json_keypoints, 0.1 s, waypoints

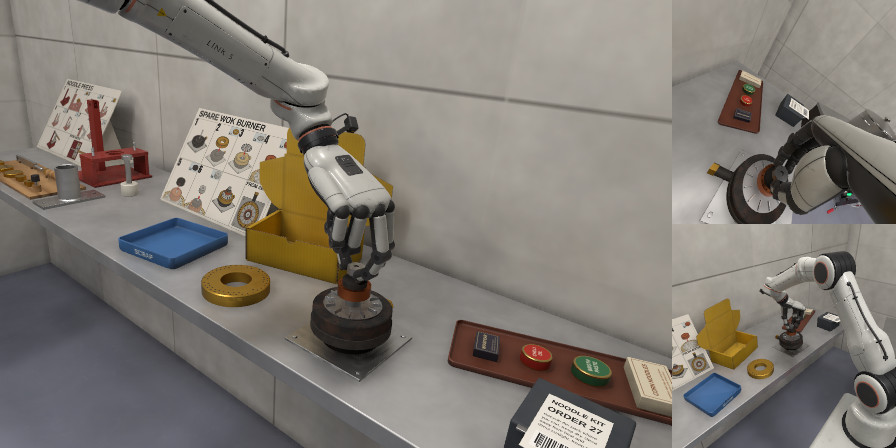R 622 -377 945, 0 0 -100, -22 -98 0, 21, tips 21 47 176, 34 89 178, 9 89 178, -14 58 81, -31 58 74. Camera -4 -717 1285, 80 49 -36, 54 -84 7
{"arm": {"points": [622.8, -376.3, 1065.4, 626.9, -356.9, 945.3, 618.0, -396.4, 945.5], "thumb": [21.3, 46.8, 176.3], "index": [33.6, 88.6, 178.1], "middle": [9.0, 88.6, 177.9], "ring": [-14.2, 58.1, 81.5], "little": [-30.6, 58.3, 73.9]}}

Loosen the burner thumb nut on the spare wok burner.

{"arm": {"points": [620.4, -375.8, 1068.3, 621.4, -362.9, 948.3, 621.2, -389.2, 948.3], "thumb": [22.6, 64.9, 170.8], "index": [31.9, 78.6, 175.1], "middle": [8.7, 79.8, 174.7], "ring": [-14.7, 58.7, 80.2], "little": [-30.2, 58.5, 72.4]}}
